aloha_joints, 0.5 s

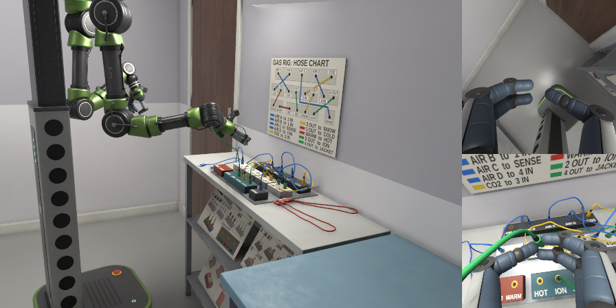R joints 34 -4 107 61 -76 46, 571 -385 1025, 82 -16 -56, -21 -98 -2, 0, tips 0 -9 129, 12 12 131, -12 4 128. L joints 26 -14 140 27 -109 100, 358 340 1058, 11 33 -94, 48 -84 -24, 16, tips 0 17 130, 12 -16 131, -12 -16 130. Torso joints 744. Base. Camera -301 -1566 1334, 54 80 -24, 83 -55 3
[0.450, -0.247, 2.451, 0.474, -1.909, 1.749, 0.13, 0.000, 0.017, 0.130, 0.012, -0.016, 0.131, -0.012, -0.016, 0.130, 0.593, -0.073, 1.867, 1.057, -1.320, 0.798, 0.00, 0.000, -0.009, 0.129, 0.012, 0.012, 0.131, -0.012, 0.004, 0.128, 0.744, 0.000, 0.000, 0.000]

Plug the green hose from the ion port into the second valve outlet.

[0.450, -0.248, 2.452, 0.474, -1.909, 1.749, 0.13, 0.000, 0.018, 0.130, 0.012, -0.016, 0.131, -0.012, -0.015, 0.131, 0.613, -0.004, 1.549, 1.186, -1.188, 0.801, 0.00, 0.000, -0.002, 0.125, 0.012, 0.004, 0.128, -0.012, 0.003, 0.128, 0.744, 0.000, 0.000, 0.000]
